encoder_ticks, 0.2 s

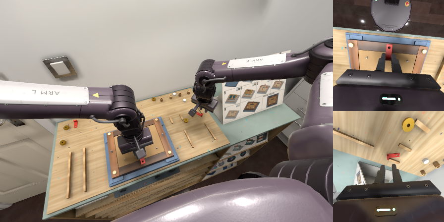R joints 106 56 -127 105 -70 -19 15, 488 -369 75, 20 -31 -93, 84 54 0, 18. L joints 107 9 -117 108 -61 17 7, 358 -5 98, -14 0 -99, -1 100 0, 15. Torso joints 818. Base. Camera 128 -28 632, 58 -22 -78, -35 -94 0
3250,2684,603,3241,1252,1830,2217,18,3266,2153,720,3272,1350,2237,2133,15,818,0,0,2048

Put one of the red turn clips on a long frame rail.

3250,2684,603,3240,1252,1830,2217,18,3259,2148,712,3258,1354,2236,2118,0,818,0,0,2048
